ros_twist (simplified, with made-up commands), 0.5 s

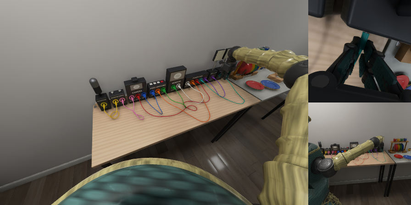R 1002 -570 907, 17 -20 -96, 44 -86 26, 10. Base. Head 5 46. Camera 130 5 1414, 70 6 -72, 8 -100 0

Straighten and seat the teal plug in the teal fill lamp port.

twist: {linear: {x: 0.006, y: 0.004, z: 0.001}, angular: {x: 0.00, y: 0.00, z: 0.00}}
gripper: {position: 0.000}
cmd_vel: {linear: {x: 0.000, y: 0.000}, angular: {z: 0.000}}
head: {pan: 0.00, tilt: 0.00}
